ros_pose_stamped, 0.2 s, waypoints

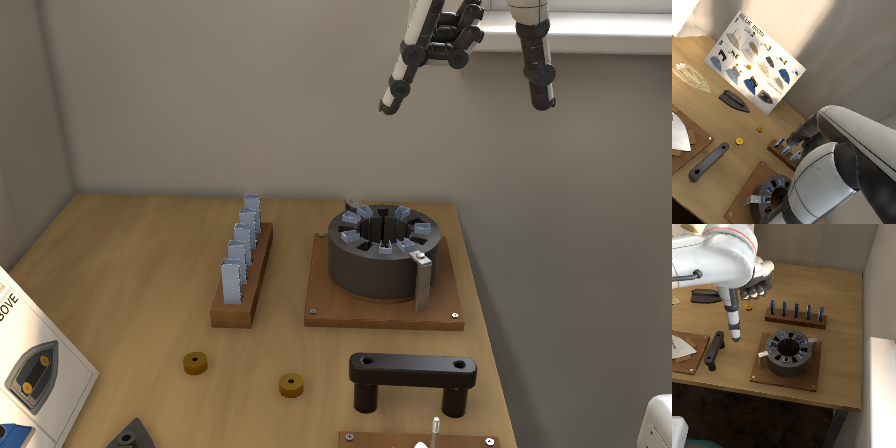R 364 -276 306, 0 0 -100, 100 0 0, 97, tips 21 -16 175, 22 143 178, 9 62 111, -14 57 95, -31 54 88. Base. Camera 551 370 518, -8 -87 -48, -100 8 1
pose: {position: {x: 0.3642, y: -0.2759, z: 0.3063}, orientation: {x: -0.708, y: -0.707, z: 0.001, w: 0.001}}
gripper: {position: 0.0971}
thumb: {thumb_x: 0.0215, thumb_y: -0.0157, thumb_z: 0.1752}
index: {index_x: 0.0215, index_y: 0.1433, index_z: 0.1778}
middle: {middle_x: 0.0087, middle_y: 0.0621, middle_z: 0.1112}
ring: {ring_x: -0.0144, ring_y: 0.0567, ring_z: 0.0954}
little: {little_x: -0.0309, little_y: 0.0542, little_z: 0.0879}
base: {forward: 0.0000, left: 0.0000, turn_left: 0.000}

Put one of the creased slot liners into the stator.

pose: {position: {x: 0.3660, y: -0.2761, z: 0.3053}, orientation: {x: -0.707, y: -0.707, z: 0.000, w: 0.001}}
gripper: {position: 0.0944}
thumb: {thumb_x: 0.0215, thumb_y: -0.0117, thumb_z: 0.1757}
index: {index_x: 0.0210, index_y: 0.1403, index_z: 0.1778}
middle: {middle_x: 0.0084, middle_y: 0.0617, middle_z: 0.1050}
ring: {ring_x: -0.0145, ring_y: 0.0566, ring_z: 0.0949}
little: {little_x: -0.0299, little_y: 0.0558, little_z: 0.0849}
base: {forward: 0.0000, left: 0.0001, turn_left: 0.000}
